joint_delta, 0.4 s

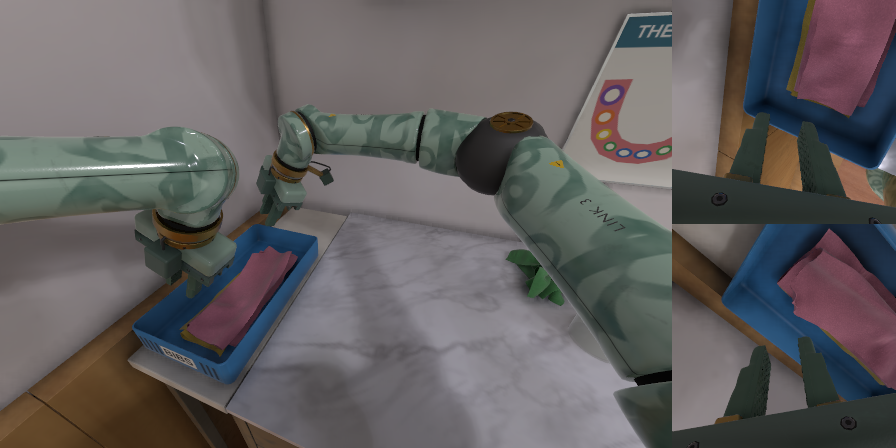R joints 126 23 -109 66 -85 68 -79, 722 -103 150, 35 34 -87, -91 -9 -40, 25. L joints 132 9 -104 91 131 -116 71, 569 56 151, 32 31 -90, -63 -63 -45, 26. Torso joints 172. Base. Head -25 32. Camera 228 -38 424, 77 -36 -53, -42 -91 0

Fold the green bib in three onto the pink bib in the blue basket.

R535559474569489545528503 L499500500500500500500500 B500500500
